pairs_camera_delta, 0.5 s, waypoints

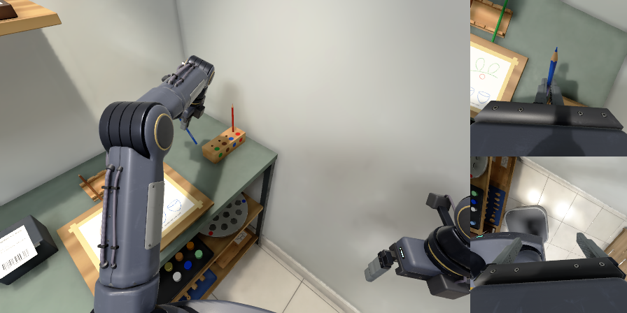R 320 236 416, 0 71 71, 98 14 -14, 110. L -177 -110 775, -35 54 76, 40 -65 65, 6. Base. Camera 627, 0 -71 -71

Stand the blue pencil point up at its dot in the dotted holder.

R: position x=+0 y=+0 z=+0 rotation rx=+0.1 ry=+0.0 rz=+0.0 | L: position x=+79 y=-21 z=-14 rotation rx=+15.3 ry=+0.9 rz=+32.1 grip=-2 | base forward=+0 left=+0 turn_left=+0.0
